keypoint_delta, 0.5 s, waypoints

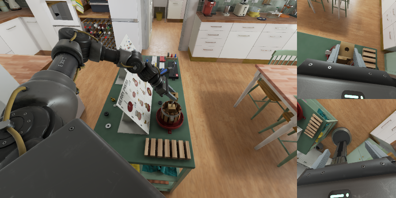R 338 240 -1, 0 100 0, 78 0 -62, 110. L 140 502 505, 71 70 -5, -8 0 -100, 40. Base. Head 38 46. Camera 735, 0 72 69, 100 0 0

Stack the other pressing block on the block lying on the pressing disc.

R501500500 L501513500502501540496501461 B500500500
